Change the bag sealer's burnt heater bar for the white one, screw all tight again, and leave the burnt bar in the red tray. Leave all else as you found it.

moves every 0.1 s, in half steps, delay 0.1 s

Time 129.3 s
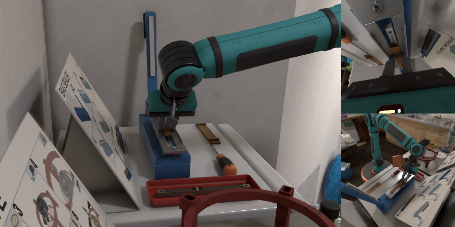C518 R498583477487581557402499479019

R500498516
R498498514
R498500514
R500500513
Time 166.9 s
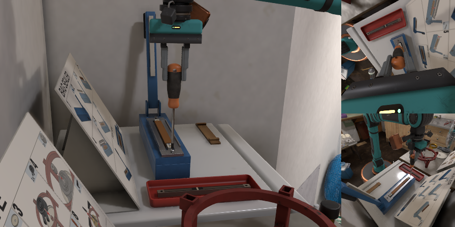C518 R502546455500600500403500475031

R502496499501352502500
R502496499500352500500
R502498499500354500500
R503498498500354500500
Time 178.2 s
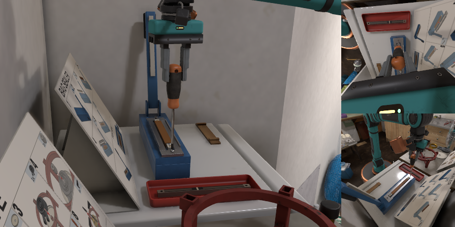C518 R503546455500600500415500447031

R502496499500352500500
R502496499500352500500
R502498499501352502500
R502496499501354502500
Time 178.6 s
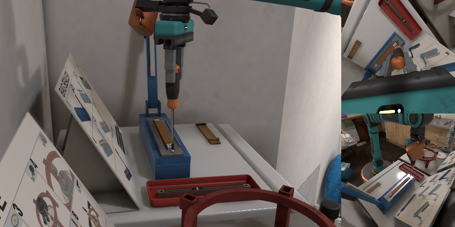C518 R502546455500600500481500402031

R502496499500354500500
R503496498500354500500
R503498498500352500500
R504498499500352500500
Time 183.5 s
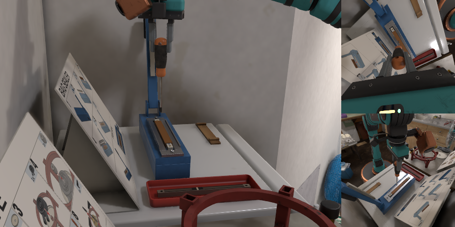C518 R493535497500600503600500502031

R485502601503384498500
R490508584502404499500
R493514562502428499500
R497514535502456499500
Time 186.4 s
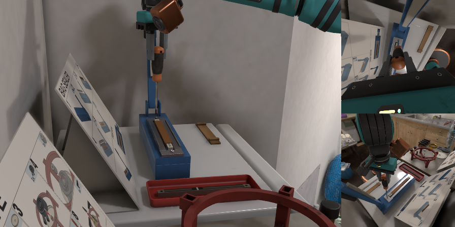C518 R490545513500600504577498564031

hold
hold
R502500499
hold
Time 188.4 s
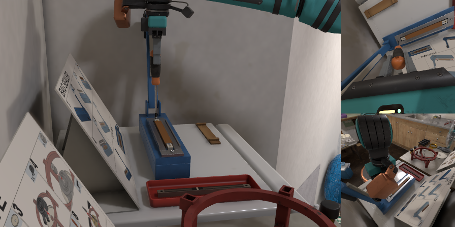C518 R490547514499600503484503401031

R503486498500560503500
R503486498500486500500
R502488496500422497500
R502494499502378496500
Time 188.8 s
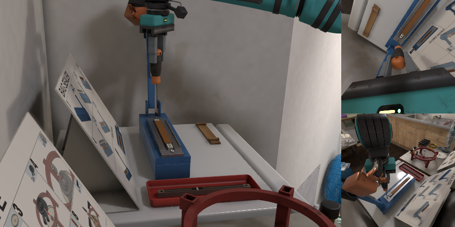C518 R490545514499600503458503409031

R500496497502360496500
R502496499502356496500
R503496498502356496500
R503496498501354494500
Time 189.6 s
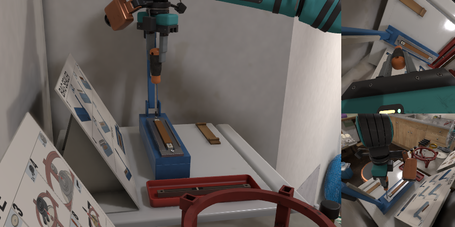C518 R490545514499600504591502458031

R505496496501354494500
R503496498501352494500
R504496499501352494500
R504498499502354496500
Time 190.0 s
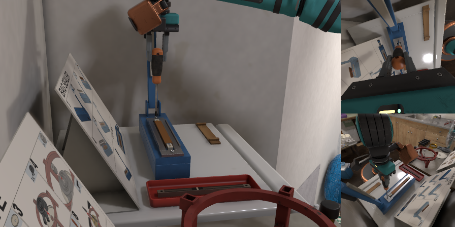C518 R490545513499600503593500537031

R504502499502378496500
R504508499502416496500
R503510498502456499500
R502508499502482499500
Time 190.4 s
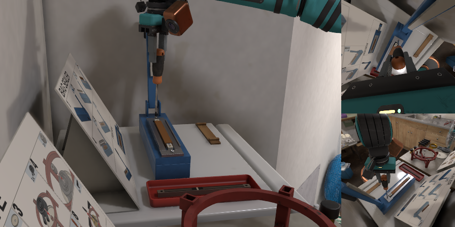C518 R491546513499600503552498585031

hold
hold
hold
R502500499498546501500
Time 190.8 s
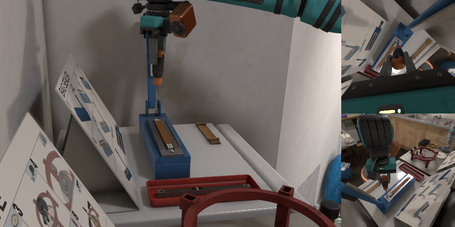C518 R491547513499600504548497588031

R502500499498590504500
R502500499498630504500
R502500499497644505500
R502500499498648507500
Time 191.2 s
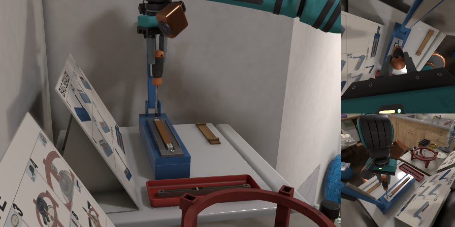C518 R490547513499600504582498557031

R502500499498650507500
R502500499498650507500
R503500500498650507500
R503500500498648507500
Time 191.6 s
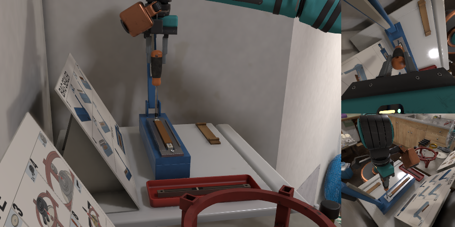C518 R490547513499600504598501479031

R503500500498648507500
R503500500498648507500
R503500500497650505500
R503500500498650507500
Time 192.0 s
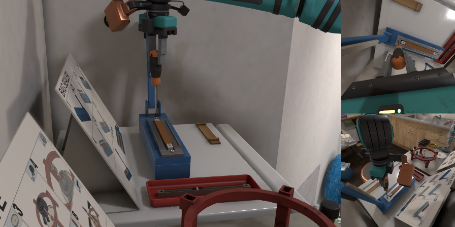C518 R490547514499600504552503415031

R504500499499650506500
R503500498499648506500
R503496498498624504500
R503488498498586504500
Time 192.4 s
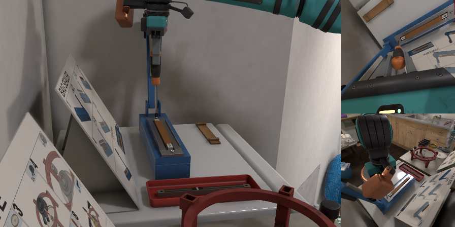C518 R490547514499600504474503404031

R502486499498518501500
R503486498500448500500
R503490498500392497500
R502494499502364496500
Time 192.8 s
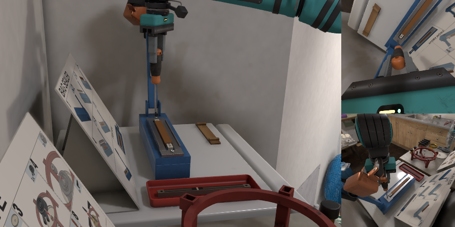C518 R490545514499600503466503406031

R502496499502356496500
R502496499502354496500
R503496498502354496500
R503496498501354494500
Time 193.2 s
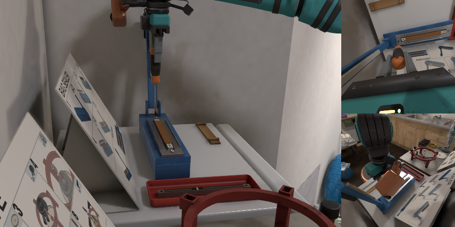C518 R490545514499600504543504410031

R503496498501354494500
R503498498501354494500
R503498498501352494500
R505496496501352494500
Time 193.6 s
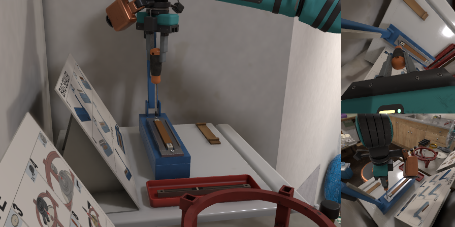C518 R490545514499600503595502469031

R505496496501352494500
R505496496502354496500
R504496499502354496500
R504498499502366496500
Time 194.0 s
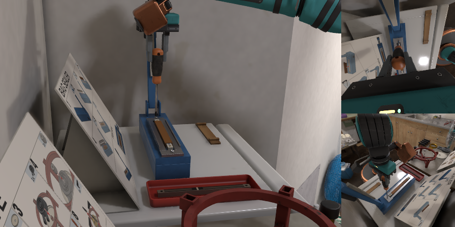C518 R490545513499600503588500548031

R504504499502400496500
R502510499502440496500
R502510499
R502504499502490499500
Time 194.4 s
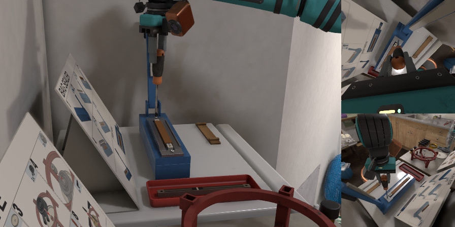C518 R491546513499600503551497586031

hold
hold
hold
R503500498498546501500
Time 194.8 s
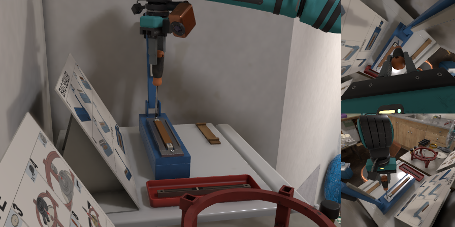C518 R490547513499600504548497588031

R502500499498592504500
R502500499497630505500
R502500499498644507500
R502500499498648507500
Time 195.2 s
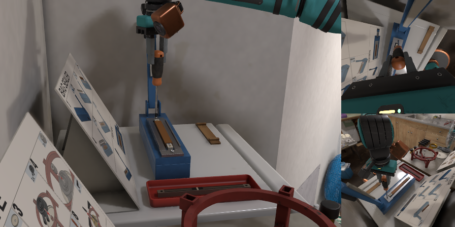C518 R490547513499600504587499549031

R502500499498650507500
R503500500498650507500
R503500500498650507500
R503500500498648507500
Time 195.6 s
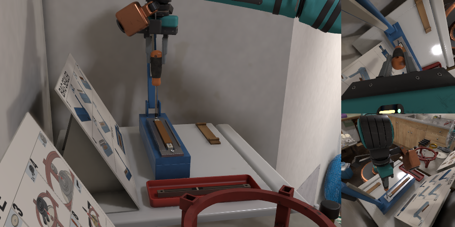C518 R490547514499600504595502469031

R503500500498648507500
R503500500497648505500
R503500500497650505500
R503500500499650506500
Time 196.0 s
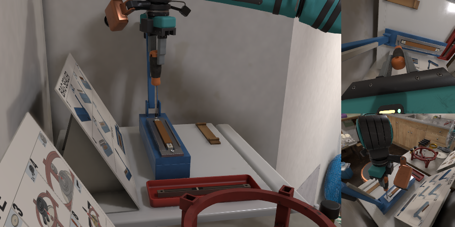C518 R490547514499600503543503410031

R503500498499650506500
R503500498499648506500
R504496499498624504500
R504488499498586504500
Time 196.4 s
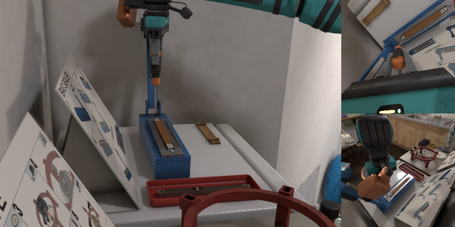C518 R490547514499600504466503406031

R503486498498518501500
R503486498502448499500
R502490496502392496500
R500496497502364496500
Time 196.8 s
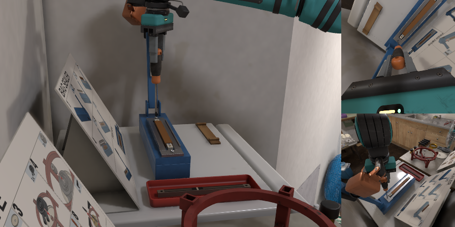C518 R490545514499600504474503403031

R500496497501356494500
R502496499500354497500
R503496498499354496500
R503496498499354496500
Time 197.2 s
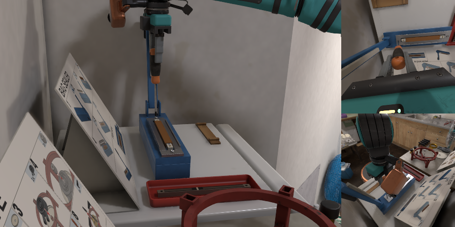C518 R490545514499600503552503415031

R503496498501354494500
R503496498502354496500
R503496498502352496500
R505496496502352496500
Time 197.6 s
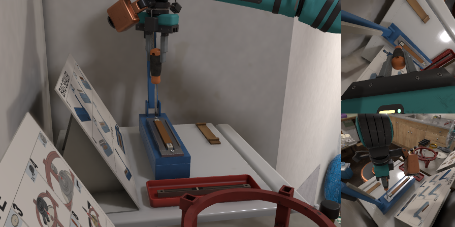C518 R490545513499600503598502479031

R506496498501352494500
R506498498502354493500
R504498499502354493500
R504500499502366496500
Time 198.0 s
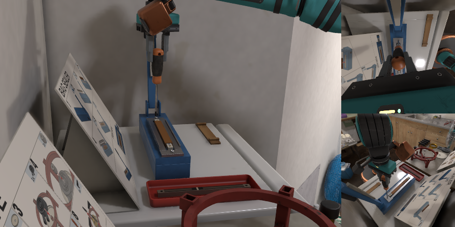C518 R491546513499600503582499557031

R503504498502400496500
R504508499500440497500
R503508498
R502504499
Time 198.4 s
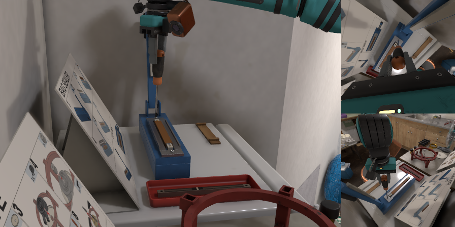C518 R491547513499600504549497587031

R503500498500498500500
hold
hold
R502500499498546501500
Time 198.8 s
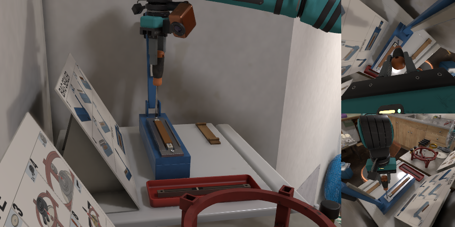C518 R491547513499600504548497587031

R502500499498590504500
R502500499498630504500
R502500499497644505500
R502500499498648507500
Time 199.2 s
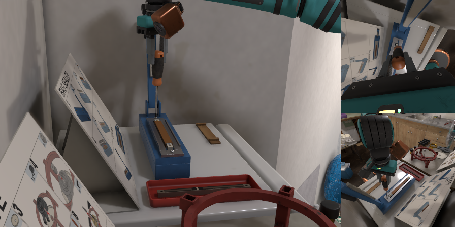C518 R490547513499600504588499548031

R500500500498648507500
R502500499498648507500
R501500502498648507500
R503500500498650507500
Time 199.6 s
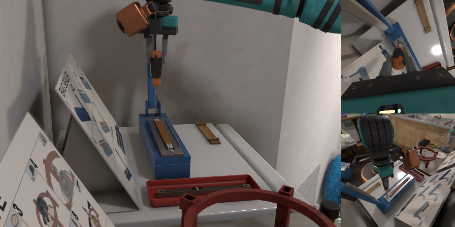C518 R490547513499600504595502470031

R503500500498650507500
R503500500499650506500
R503500500499648506500
R503500500499648506500
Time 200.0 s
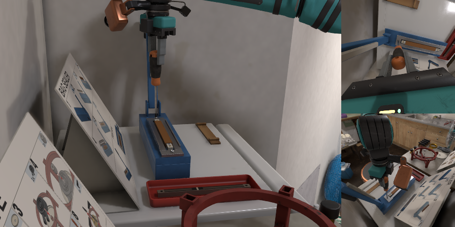C518 R490547514499600504543504410031

R503500500499648506500
R504500499499648506500
R504496499498624504500
R504488499498586504500
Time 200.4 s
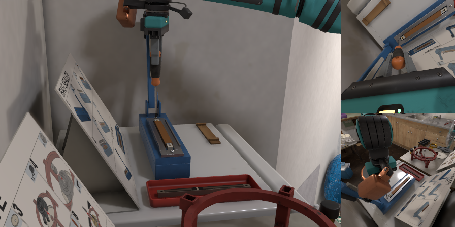C518 R490547514499600504466503406031

R502486499500518500500
R503486498502448499500
R502490496502392496500
R502494496502364496500
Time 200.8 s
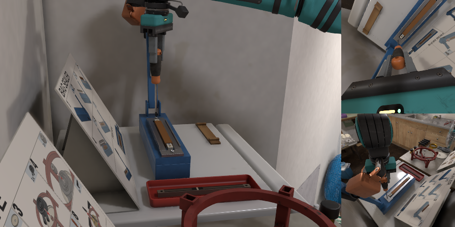C518 R490546514500600504474504403031

R503496498499356496500
R502496499499354496500
R503496498499354496500
R503496498502354496500
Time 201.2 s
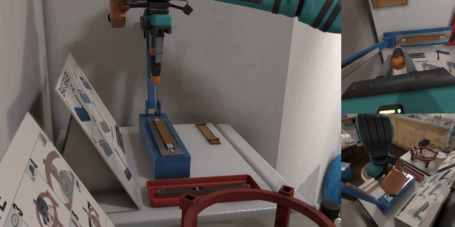C518 R490545514499600503552503415031

R505496496502354496500
R505496496502354496500
R503496498501354494500
R503498498501354494500
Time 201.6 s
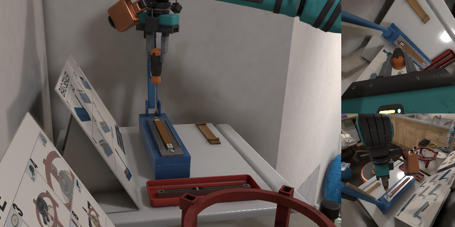C518 R490545513499600504598502479031

R503498498501354494500
R504496499501352494500
R504496499502352493500
R504498499503364495500
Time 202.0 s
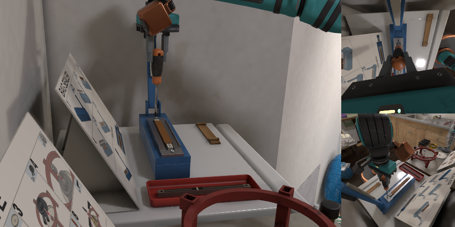C518 R490545513499600503582499557031

R504506499502400496500
R504510499500440497500
hold
hold
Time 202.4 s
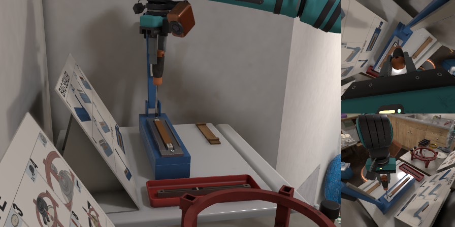C518 R491547514499600503549497587031

R503500498500498500500
hold
hold
R502500499498546501500
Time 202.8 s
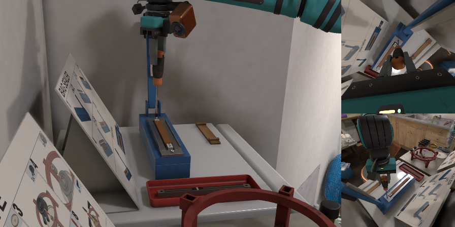C518 R491547513499600504548497587031

R500500497498590504500
R500500497498630504500
R500500497499644506500
R502500499498648507500
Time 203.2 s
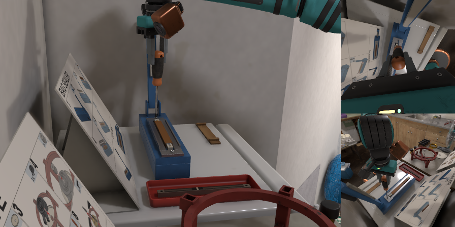C518 R490547513500600504588498548031

R502500499498648507500
R501500502498648507500
R501500502498648507500
R501500502498648507500
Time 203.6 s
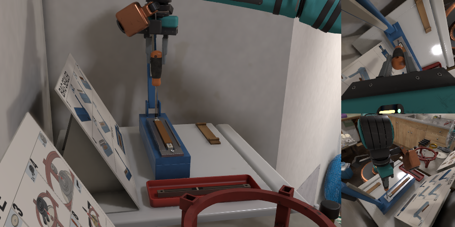C518 R490547513500600504595502470031

R503500500498650507500
R503500500499650506500
R503500500499650506500
R503500500499648506500
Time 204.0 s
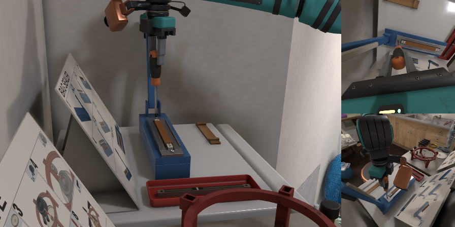C518 R490547514499600503543503410031

R503500500499648506500
R504500499499648506500
R504496499498624504500
R504488499500586503500
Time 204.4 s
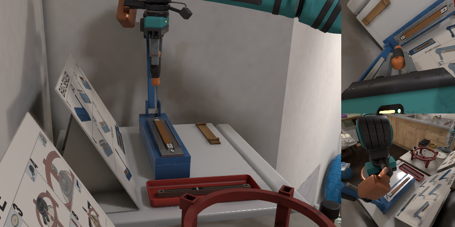C518 R490547514499600503465503406031

R503486498500518500500
R503486498502448499500
R503490498500392497500
R502494499500364497500
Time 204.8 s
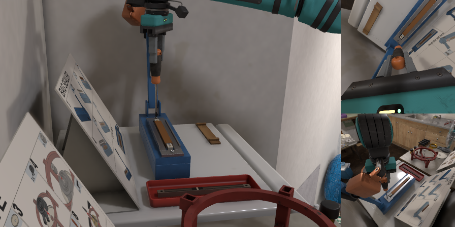C518 R490546514500600504474504403031

R500496497499356496500
R502496496502354496500
R502496496502354496500
R505496496502354496500
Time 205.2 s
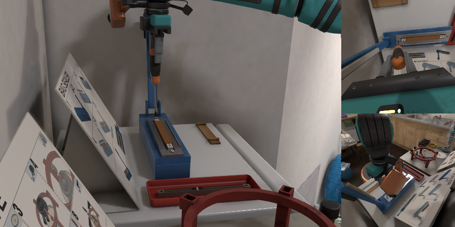C518 R490546514499600504552504414031

R503496498501354494500
R503498498501354494500
R503496498501352494500
R506496498501352494500
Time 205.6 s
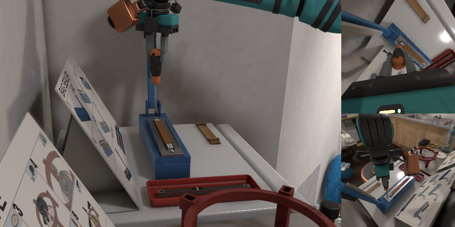C518 R490546513499600504598502479031

R506496498501352494500
R506496498501354494500
R504498499501354494500
R504498499502366496500
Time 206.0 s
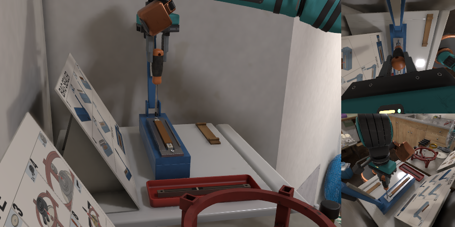C518 R491546513499600503582499557031

R504504499502400496500
R504510499503440498500
R503508498502472499500
hold
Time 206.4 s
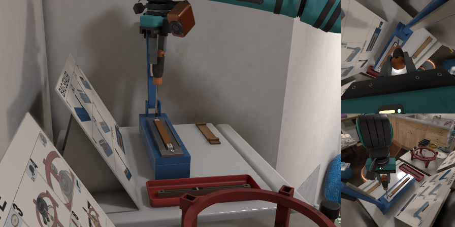C518 R491547513499600504549497587031

hold
R502500499
hold
R502500499500502500500
R502500499498534501500
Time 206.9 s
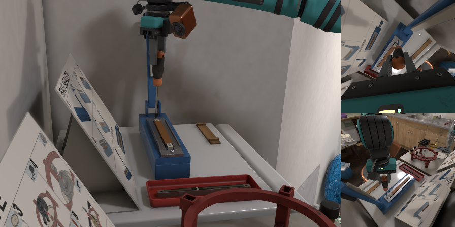C518 R491547513499600504548497588031

R502500499500578503500
R502500499498618504500
R502500499498638504500
R502500499498646507500
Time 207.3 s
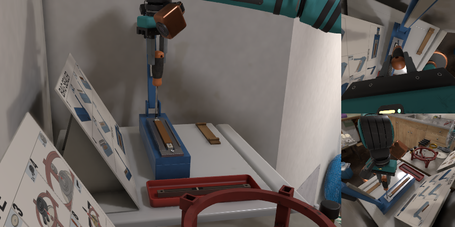C518 R490547513499600504585498553031

R502500499498648507500
R502500499498648507500
R503500500498648507500
R501500502497648505500
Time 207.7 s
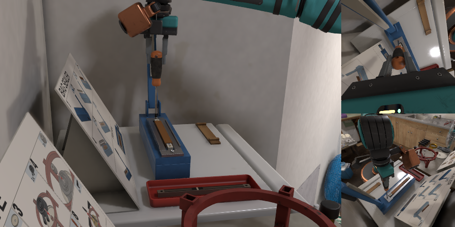C518 R490547513499600504597501475031

R503500500498650507500
R503500500498650507500
R503500500499650506500
R503500500499648506500
